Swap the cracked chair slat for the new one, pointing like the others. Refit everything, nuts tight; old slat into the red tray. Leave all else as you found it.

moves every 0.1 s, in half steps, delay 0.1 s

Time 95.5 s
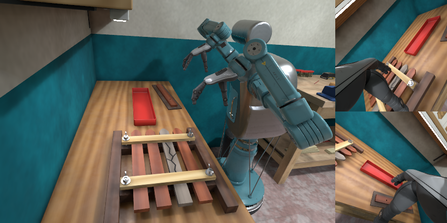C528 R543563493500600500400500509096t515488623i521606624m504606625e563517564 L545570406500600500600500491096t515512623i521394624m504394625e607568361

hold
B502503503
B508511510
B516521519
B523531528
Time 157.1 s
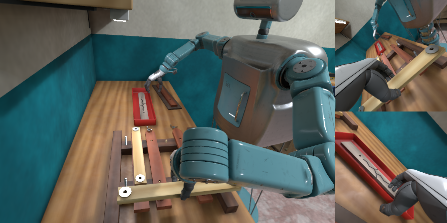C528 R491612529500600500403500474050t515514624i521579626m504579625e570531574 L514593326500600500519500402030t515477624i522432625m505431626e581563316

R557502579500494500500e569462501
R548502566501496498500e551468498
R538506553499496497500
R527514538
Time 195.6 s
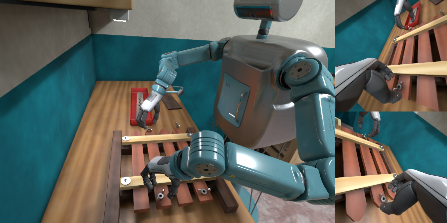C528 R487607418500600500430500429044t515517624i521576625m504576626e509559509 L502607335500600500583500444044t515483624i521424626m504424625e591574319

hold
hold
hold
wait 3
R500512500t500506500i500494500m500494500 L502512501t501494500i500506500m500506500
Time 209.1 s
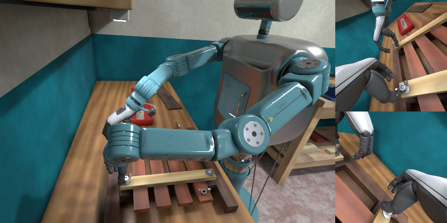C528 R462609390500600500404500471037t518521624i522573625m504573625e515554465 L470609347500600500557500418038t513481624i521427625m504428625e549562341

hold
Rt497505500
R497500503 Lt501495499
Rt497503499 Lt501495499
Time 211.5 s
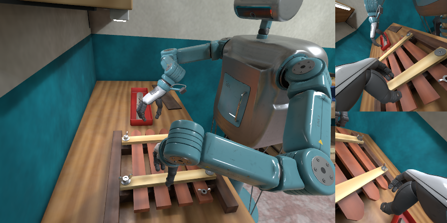C528 R491602426499600499409499458044t515518624i521576625m504576625e508554508 L507602343499600500533500405043t515482624i521424625m504424625e578571322

R570518580503488499500e526508581 L586500493501524498500
R571526568501490498500e528514566 L577500494501520498500
R570536554501490498500e527518553 L569502492501516498500
R565540541501492498500 L555504493501512498500
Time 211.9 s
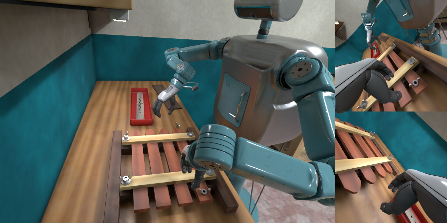C528 R506607442499600500413499451044t515518624i521576625m504576625e513557526 L525602342500600500517500401043t515482624i521424625m504424625e593570316

R560542532501494498500 L544506495501510498500
R550540526501494498500 L529514497500508500500
R541538520 L518522499500506500500
R530536515500498500500 L509526499
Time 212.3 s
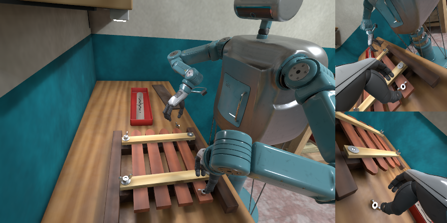C528 R519617450500600500416500446044t515518624i521576625m504576625e520563534 L534605341500600500509500400043t515482624i521424625m504424625e602567313

R520532509 L503526499
R511520505 L500520500
hold
hold
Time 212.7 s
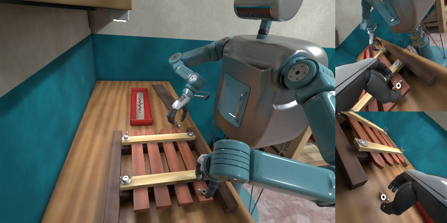C528 R522621451500600500416500446044t515518624i521576625m504576625e522566535 L535609341500600500509500400043t515482624i521424625m504424625e603569314

hold
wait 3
R500512500t500504500i500496500m500496500 L501510498t500496500i500504500m500504500
R500524500502498501500t500510500i500491500m500490500e501504498 L499522497500498500500t500490500i500509500m500510500
R500526500t500511500i500489500m500488500 L498524499t500488500i500511500m500511500
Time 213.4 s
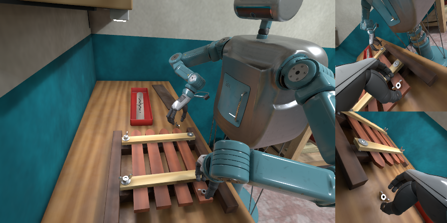C528 R522622451500600500416500446043t515518624i521575625m504576625e522567535 L535609341500600500509500400042t515482624i521424625m504424625e603569314

R498518499500500500500t500510500i500489500m500488500 L500520500t500489500i500511500m500512500
R500514500t500510500i500489500m501489500 L502514501t500490500i500511500m500511500
R503508499t500508500i500496500m500495500 L500508500t500500499i500501500m500501500
Rt500502500i500495500m500496500 L500504500t500496499i500503499m500501499
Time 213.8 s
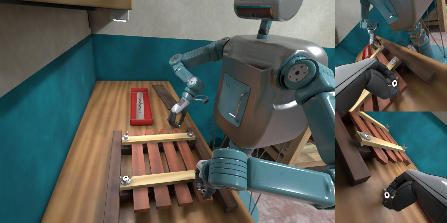C528 R522626451500600500416500445014t515532624i521561625m504560626e522568535 L535614341500600500510500400013t515468624i521438625m504440625e603570315

R500502500i500498500m500499500 Lt501492498i500505498m500501499
Rt501503498i500495498m500498499 Lt501490498i500507498m500504499
Rt501508497i500494497m500498498
Rt501509497
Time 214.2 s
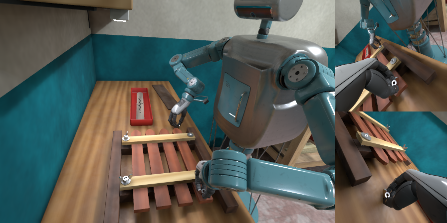C528 R522627451500600500416500445011t515532624i521559625m504558625e523568535 L535614341500600500510500400010t515465623i521439625m504441624e603570315

Ri500494498m500498499 Li500507498m500501500
hold
Rt502507498
Ri499493498
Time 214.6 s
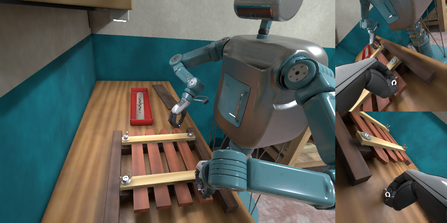C528 R522627451500600500416500445009t514534623i521559625m504556624e523568535 L535614341500600500510500400009t515465623i521439625m504443624e603570315

hold
R500496500 L500496500
R500488500 L500488500500502500500
R498472495500494500500 L500478500500510500500
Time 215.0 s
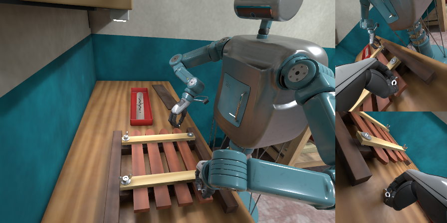C528 R522626451500600500416500445009t515534623i521560625m504555624e522568535 L535613341500600500510500400009t515465624i522439625m504443624e603570314

R496456489500484500500 L500470500500520500500
R495446476500470500500 L501468503501528498500
R498444460500456500500e470448489 L503468508500530500500
R499442447500444500500e465440481 L506476516500532500500
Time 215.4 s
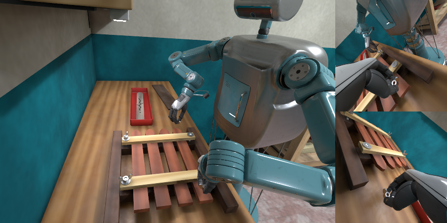C528 R521617447500600500426500433009t515534623i521560625m504555624e518560534 L535607341500600500494500400009t515465624i522439625m504443624e598569315

R501444442500438500500e465442474 L509484524500534500500e474494500
R507454438498442499500e468452462 L511492531500540500500e473486497
R515466435498452499500 L514496534500544500500e473480497
R524480428500468500500 L517498538501548498500e470480498
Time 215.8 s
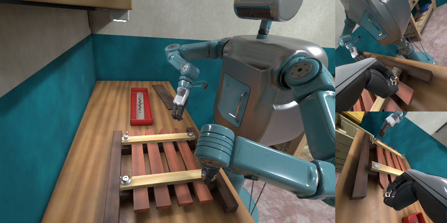C528 R522606434500600500461500408009t515534623i521560625m504555624e511549525 L537604347500600500467500406009t515465624i522439625m504443624e592567314

R531490424500482500500 L517498538501548498500e468482499
R532496426 L517500538500544500500t502493498i499507498m500501500e470484500
R529498432 L515500537500540500500e473484502
R526500444 L513500530500530500500e480488502
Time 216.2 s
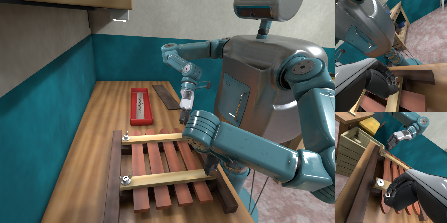C528 R528604420500600500472500404009t515534623i521560625m504555624e507550511 L540604354500600499440500420009t515465624i522439625m504443624e587564314

R518502458 L508504521502520501500e486494503
R511510474 L505510513502514501500e490498502
R505514489 L502512505501512498500e493498501
R502510496
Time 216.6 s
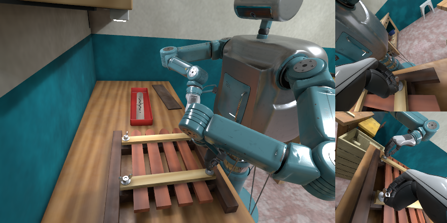C528 R532605410500600500472500404009t515534623i521560625m504555624e506553500 L542605359500600500426500433009t516465624i521439625m504444624e583562315

L500504500500502500500
R500502500 L500502500
hold
hold
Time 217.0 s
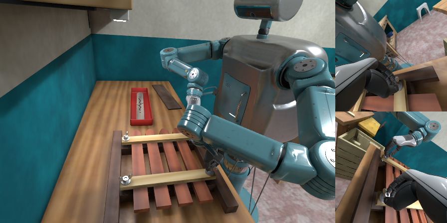C528 R532606410500600500472500404009t515534623i521560625m504555624e507553500 L542606359500600500424500435009t516465624i521439625m504444624e583562315

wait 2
R499500502 L498500499
R497502501 L498502499
R497504501 L498504499
R499506502 L500504500
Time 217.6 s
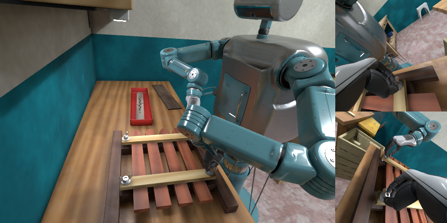C528 R532606410500600500472500404009t515534623i521560625m504555624e507553500 L542606359500600500424500435009t516465624i521439625m504444624e583562315

R500506500 L500506500
R500506500 L500506500
R500506500 L500506500
R500506500500502500500 L500506500500502500500
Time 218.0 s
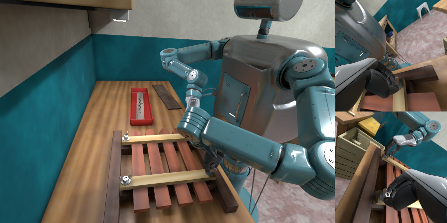C528 R532608410500600500472500404009t515534623i521560625m504555624e507554500 L542608359500600500424500435009t516465624i521439625m504444624e583563315

R500506500500514500500 L499504502500516500500e488494502
R500504500500530500500 L499502502500530500500e477488503
R501502503500536500500 L500502500500536500500e474484504
R499500502500538500500 L500500500500536500500e474484504
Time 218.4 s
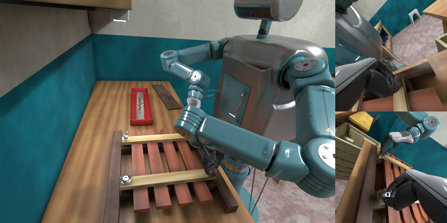C528 R532608410500600500459500409009t514534623i521560625m504555624e508557499 L542608359500600500415500447009t517465624i521439625m504444624e580561316

R499502502500538500500 L500500500500536500500e473484506
R502502501500536500500 L500500500500536500500e475484507
R502502501502534501500t503506499i500492498 L500500500500534500500e478482506
R500502500502528501500 L500502500500528500500e481482503
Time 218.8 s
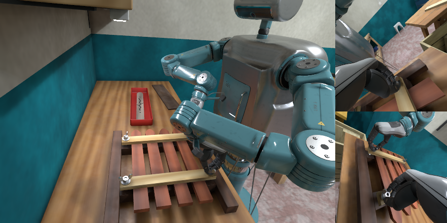C528 R532608411500600500433500426009t514534623i521560625m504556624e510562492 L542608359500600500403500474009t517465624i521439625m504444624e574557317

R500502500500516500500 L500500500500516500500
L500500500
Rt504507498
hold
